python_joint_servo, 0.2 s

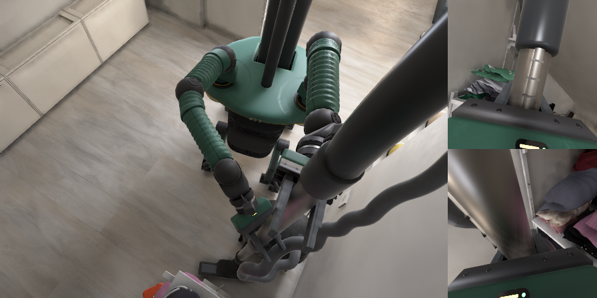R joints 11 67 78 59 129 -31 -14, 725 165 731, 51 71 -48, 80 -60 -3, 43. L joints -32 24 -41 67 -42 -14 -121, 762 121 1104, 97 -12 20, -12 -99 0, 42. Torso joints 222. Base. Camera 865 30 1514, -45 -11 -88, -30 95 4
right.servo_j([0.195, 1.175, 1.358, 1.034, 2.251, -0.549, -0.238])
right.gripper.move(0.043)
left.servo_j([-0.565, 0.420, -0.719, 1.165, -0.726, -0.244, -2.109])
left.gripper.move(0.042)
torso.move(0.222)
base.move(0.000, 0.000, 0.000)

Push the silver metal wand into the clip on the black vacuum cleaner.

right.servo_j([0.178, 1.167, 1.348, 1.031, 2.261, -0.565, -0.202])
right.gripper.move(0.033)
left.servo_j([-0.570, 0.440, -0.739, 1.156, -0.699, -0.246, -2.125])
left.gripper.move(0.033)
